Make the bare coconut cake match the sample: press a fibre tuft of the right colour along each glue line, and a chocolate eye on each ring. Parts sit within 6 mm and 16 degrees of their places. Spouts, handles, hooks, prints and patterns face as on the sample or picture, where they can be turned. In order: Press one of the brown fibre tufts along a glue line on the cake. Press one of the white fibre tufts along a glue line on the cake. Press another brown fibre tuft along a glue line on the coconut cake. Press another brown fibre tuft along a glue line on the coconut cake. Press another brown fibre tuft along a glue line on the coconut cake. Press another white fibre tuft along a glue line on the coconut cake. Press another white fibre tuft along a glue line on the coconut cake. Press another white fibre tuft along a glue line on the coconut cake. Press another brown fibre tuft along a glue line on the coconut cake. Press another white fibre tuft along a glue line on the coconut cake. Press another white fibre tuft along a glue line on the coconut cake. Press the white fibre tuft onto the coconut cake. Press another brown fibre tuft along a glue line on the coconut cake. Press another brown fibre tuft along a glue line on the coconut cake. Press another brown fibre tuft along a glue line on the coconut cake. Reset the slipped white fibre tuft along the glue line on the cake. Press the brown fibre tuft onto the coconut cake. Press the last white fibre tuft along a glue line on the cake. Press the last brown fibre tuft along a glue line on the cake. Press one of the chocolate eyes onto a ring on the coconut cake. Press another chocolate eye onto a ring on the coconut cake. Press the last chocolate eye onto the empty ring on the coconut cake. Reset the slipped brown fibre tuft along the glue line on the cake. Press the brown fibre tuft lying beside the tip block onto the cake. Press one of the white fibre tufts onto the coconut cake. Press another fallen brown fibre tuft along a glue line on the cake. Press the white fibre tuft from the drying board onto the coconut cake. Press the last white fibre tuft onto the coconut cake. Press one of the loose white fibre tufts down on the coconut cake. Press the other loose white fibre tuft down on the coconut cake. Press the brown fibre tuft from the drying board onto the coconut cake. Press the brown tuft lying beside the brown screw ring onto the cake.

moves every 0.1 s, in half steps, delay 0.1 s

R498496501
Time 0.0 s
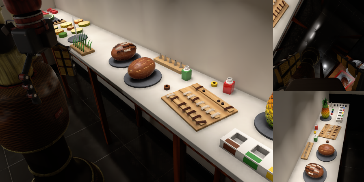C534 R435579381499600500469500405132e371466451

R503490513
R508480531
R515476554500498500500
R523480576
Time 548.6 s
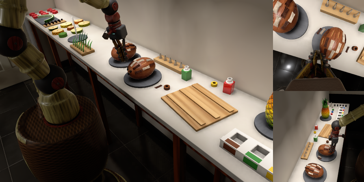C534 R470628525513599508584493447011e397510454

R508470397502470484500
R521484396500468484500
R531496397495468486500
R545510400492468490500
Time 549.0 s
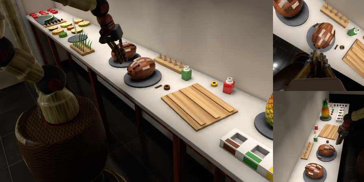C534 R472621504523596516593483467011e377512440

R555520407489468495500
R564530413485468500500
R572536422483468502500
R579542434482468506500
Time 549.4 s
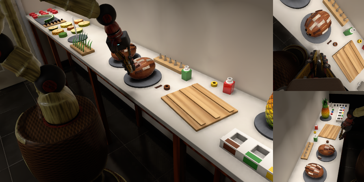C534 R484626483521596516598479496011e382511451

R583544443481470510500
R587546450482470512500
R590546457484470514500
R591546468484474512500
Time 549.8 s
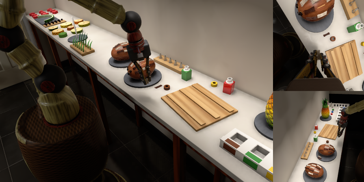C534 R500634472512599509597487518011e404511455

R593546477487476511500
R588542488490478508500
R578538494493482504500
R556530498498488501500
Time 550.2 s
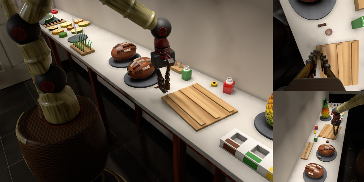C534 R522645467500600501592499538011e437518458

R535522501498492499500
R518512503499494498500
R506508502
hold
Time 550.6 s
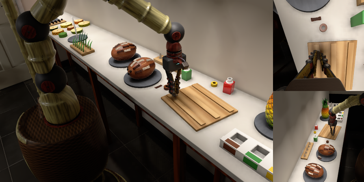C534 R529650467499600500590501544011e443521459

R500500500
hold
hold
hold
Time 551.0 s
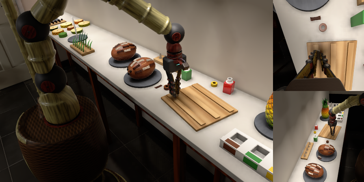C534 R529650467500600500590500544011e443521459

hold
R498496501
R497498503
hold
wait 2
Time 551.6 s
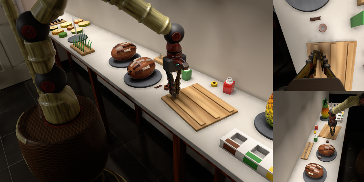C534 R529651468500600500590500544011e443521459

R496504499
R495512497
R495514497
R496510499
R498504501
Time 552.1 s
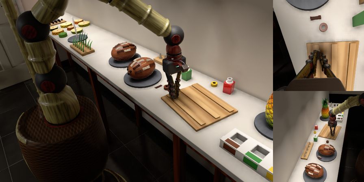C534 R529653467500600500590500544011e444522459

R498500499500500500504
R498498499
R498498499500500500514
hold
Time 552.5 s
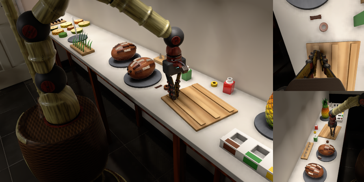C534 R529654467500600500590500544011e445522459

R498496499
hold
R498496499500500500509
hold
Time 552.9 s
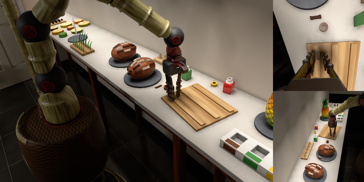C534 R529654467500600500590500544025e445522459

hold
hold
hold
R505496503
R513496507
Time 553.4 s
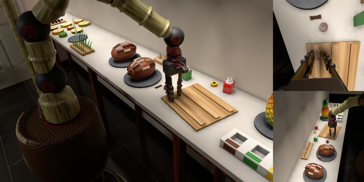C534 R529654468499600500590501544034e445523459

R513496507
R509498504
R505498503
R503496503501500498500
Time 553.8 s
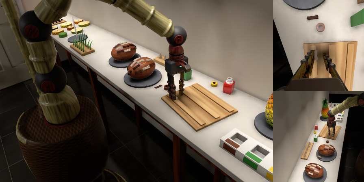C534 R532654469499600500590501544034e447523460

R503496503
R503496503
R505496503
R507496504
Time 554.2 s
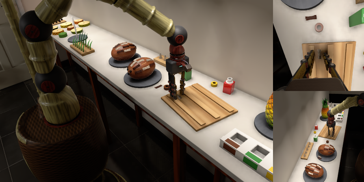C534 R533654470500600500590500544034e448524460

R507498504
R505498503
R505496503
R506496502
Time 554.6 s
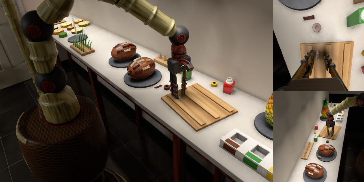C534 R535654471500600500590500544034e449524460

hold
R500496500
R494488498
R489480495500500500492
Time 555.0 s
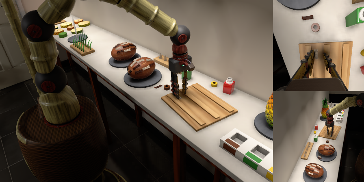C534 R536654471500600500590500544034e449524460

R483482494
R481488493
R487494495
R495496497
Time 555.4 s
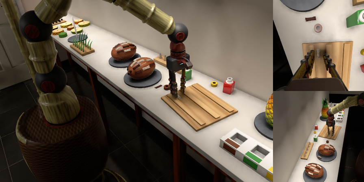C534 R533651470500600500590500544033e446522460

hold
hold
hold
hold
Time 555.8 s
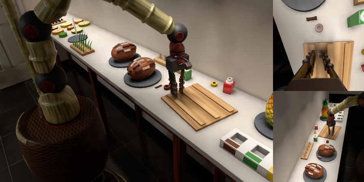C534 R532651469500600500590500544026e446522460

hold
R505504503500500500482
R513512507
R511514507
R502510501
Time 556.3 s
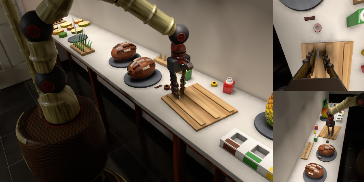C534 R534653470499600500590501544024e448524460

R496504499
R496500499
R498500499
R498502499
